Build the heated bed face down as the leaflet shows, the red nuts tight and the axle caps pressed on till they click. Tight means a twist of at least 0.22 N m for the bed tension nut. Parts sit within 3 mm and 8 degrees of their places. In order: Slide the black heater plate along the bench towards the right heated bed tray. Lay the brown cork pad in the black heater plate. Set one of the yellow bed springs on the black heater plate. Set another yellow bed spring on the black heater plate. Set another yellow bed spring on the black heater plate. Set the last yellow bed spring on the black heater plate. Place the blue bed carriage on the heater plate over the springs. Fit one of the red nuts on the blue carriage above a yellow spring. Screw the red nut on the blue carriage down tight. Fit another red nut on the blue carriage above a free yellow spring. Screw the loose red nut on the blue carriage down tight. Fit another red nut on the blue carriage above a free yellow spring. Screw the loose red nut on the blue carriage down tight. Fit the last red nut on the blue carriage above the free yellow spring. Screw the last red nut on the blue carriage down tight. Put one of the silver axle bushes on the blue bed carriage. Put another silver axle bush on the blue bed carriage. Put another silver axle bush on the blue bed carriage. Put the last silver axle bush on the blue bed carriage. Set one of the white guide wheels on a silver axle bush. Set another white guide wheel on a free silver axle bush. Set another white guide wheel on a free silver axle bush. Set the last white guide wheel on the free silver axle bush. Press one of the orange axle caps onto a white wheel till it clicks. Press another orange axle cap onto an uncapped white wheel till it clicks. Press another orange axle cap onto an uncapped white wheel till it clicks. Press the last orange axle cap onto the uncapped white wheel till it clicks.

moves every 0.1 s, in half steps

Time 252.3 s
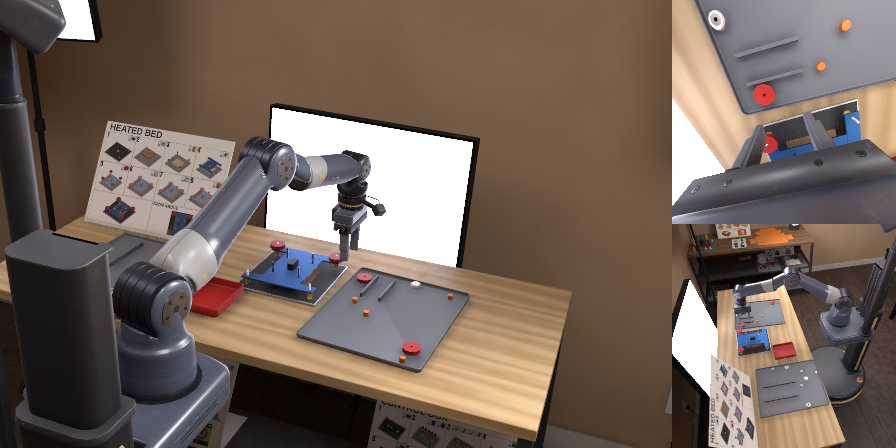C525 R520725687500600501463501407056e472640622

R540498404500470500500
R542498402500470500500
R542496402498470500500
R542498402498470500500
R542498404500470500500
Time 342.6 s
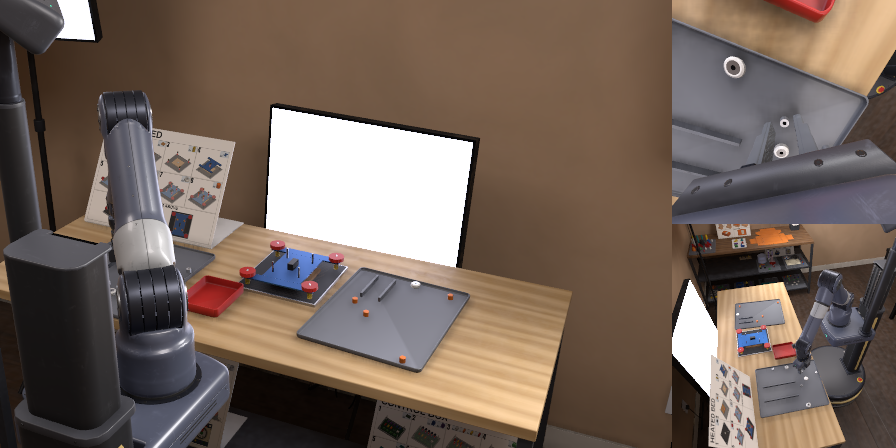C525 R387743666501600500523500403029e403618617

R502514498
hold
hold
R500498498500500500471
hold
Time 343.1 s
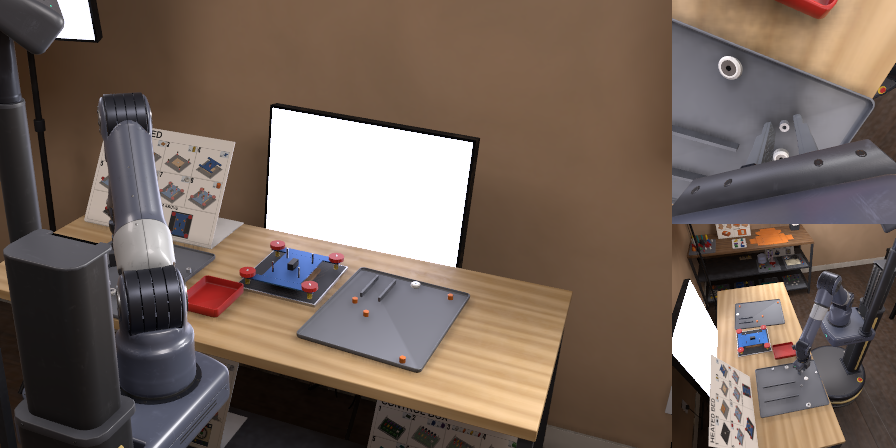C525 R387745666501600500523500403025e403619618

hold
hold
hold
hold
R502496500
R502478500
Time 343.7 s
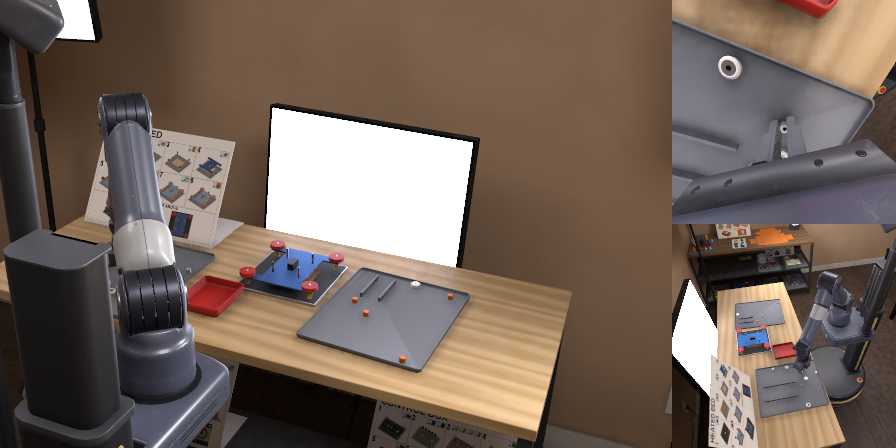C525 R387745666501600500523500403011e403619618

R502454498
R508428500500498502500
R520412507500494502500
R547426519500486500500
R572452532500478498500
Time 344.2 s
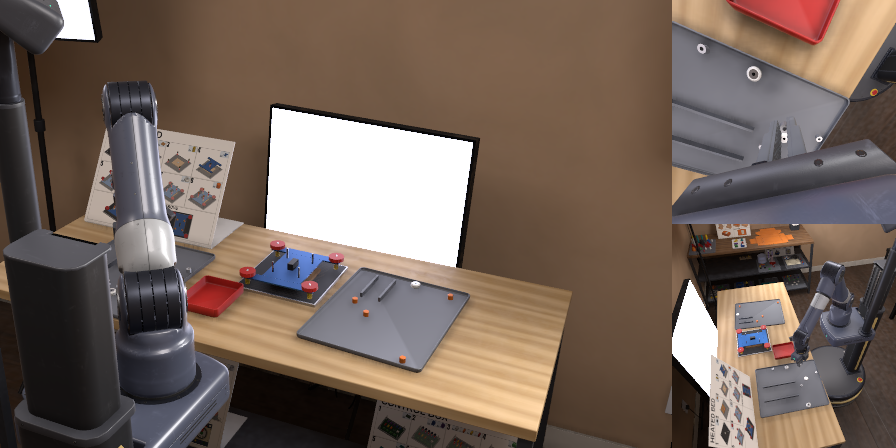C525 R390729668500600500527500404011e409610610

R590480541500474500500
R596494544500470500500
R598500542500470500500
R598498544502470500500
R598498544502470498500
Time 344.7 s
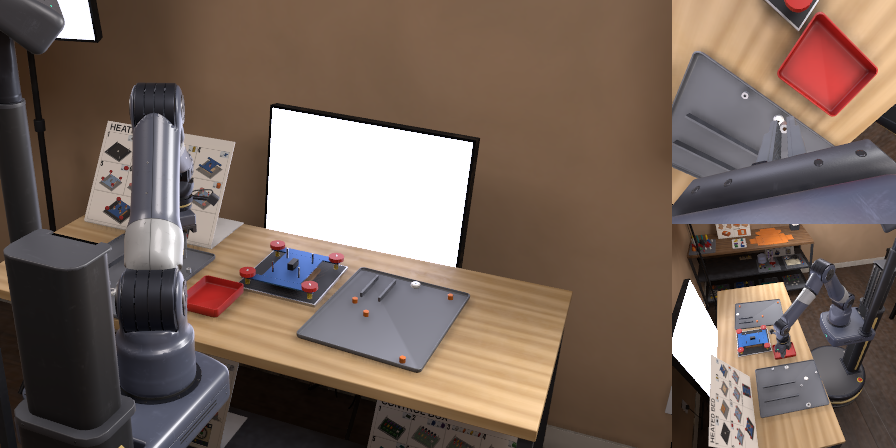C525 R418725680499600500553500415011e421613615

R598500544500470498500
R596500544500470500500
R598498544500470500500
R596498542500470498500
R596500542502470498500
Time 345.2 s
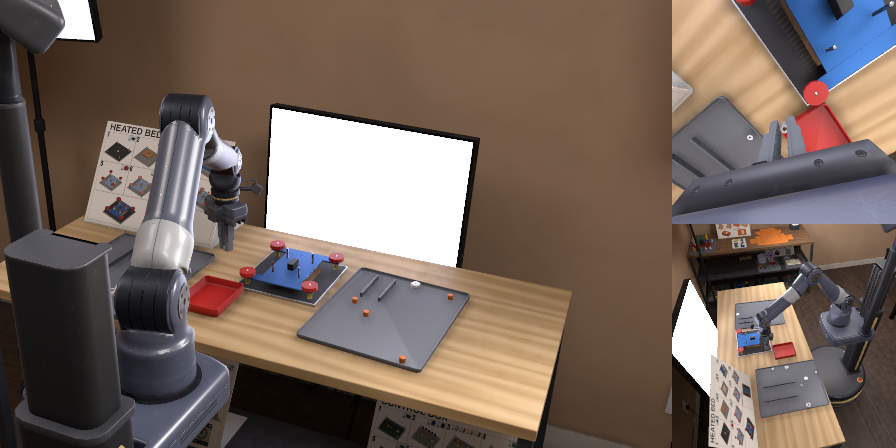C525 R444725693500600500575500434011e434620622

R596500544502470500500
R596498544500470500500
R596498544500470500500
R592500541502472500500
R578502535502476498500
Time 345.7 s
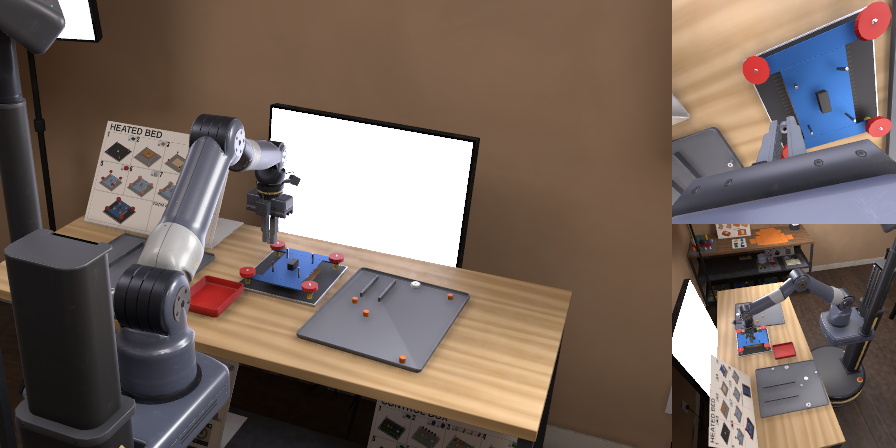C525 R470725705499600500591501457011e447634630

R563506526502480498500
R535512514500488500500
R514516505500496500500
R502510500
hold
